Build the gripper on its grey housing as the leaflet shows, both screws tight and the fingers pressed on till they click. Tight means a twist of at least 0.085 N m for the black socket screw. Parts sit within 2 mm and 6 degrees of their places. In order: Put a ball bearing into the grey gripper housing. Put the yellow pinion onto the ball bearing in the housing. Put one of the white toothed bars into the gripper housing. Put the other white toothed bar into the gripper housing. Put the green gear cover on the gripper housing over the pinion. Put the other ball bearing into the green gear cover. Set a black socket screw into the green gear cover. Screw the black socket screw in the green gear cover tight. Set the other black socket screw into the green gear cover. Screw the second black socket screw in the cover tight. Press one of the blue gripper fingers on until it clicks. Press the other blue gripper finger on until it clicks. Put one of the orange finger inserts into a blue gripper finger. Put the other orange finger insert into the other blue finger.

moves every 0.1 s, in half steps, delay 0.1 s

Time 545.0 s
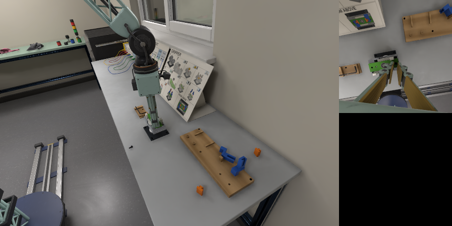C535 R476613398500600500530500404014e401439381

R504504491500416500500
R504504493500418500500
R506504493498418500500
R507504495498418500486
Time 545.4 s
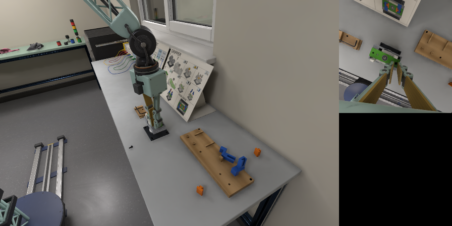C535 R477613396500600500579500439014e401440380

R507504497500438500500
R502504500500470500500
hold
hold
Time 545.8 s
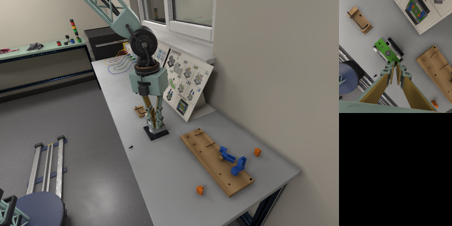C535 R478613396499600500593500464008e401440380

hold
hold
R499504504500520500500
R497504503500546500500
R497504505500566500500
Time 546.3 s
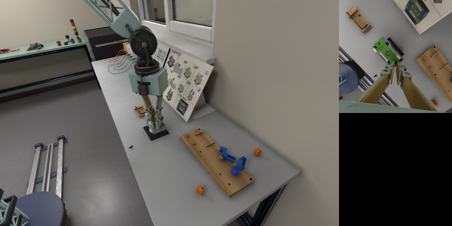C535 R477613396500600500590500456007e401440380

R496504507500572500500
R496504507500574500500
R497504505502572500500
R497504505502572500500
